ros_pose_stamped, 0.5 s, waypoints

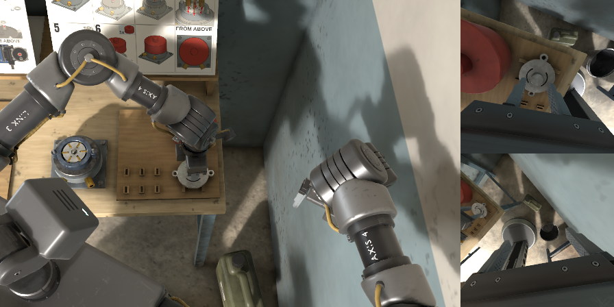R 402 -375 341, 0 0 -100, 0 -100 0, 110. L 480 -53 58, 0 0 -100, -82 -57 0, 44. Camera 18 -257 1210, 43 11 -90, 44 -89 10
right_pose: {position: {x: 0.4017, y: -0.3745, z: 0.3409}, orientation: {x: -1.000, y: 0.000, z: 0.000, w: 0.000}}
right_gripper: {position: 0.1100}
left_pose: {position: {x: 0.4804, y: -0.0534, z: 0.0580}, orientation: {x: 0.887, y: -0.463, z: -0.003, w: 0.000}}
left_gripper: {position: 0.0437}

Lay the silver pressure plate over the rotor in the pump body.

right_pose: {position: {x: 0.4015, y: -0.3739, z: 0.3412}, orientation: {x: -1.000, y: 0.000, z: 0.000, w: 0.000}}
left_pose: {position: {x: 0.4814, y: -0.0540, z: 0.0290}, orientation: {x: 0.887, y: -0.463, z: 0.004, w: -0.003}}
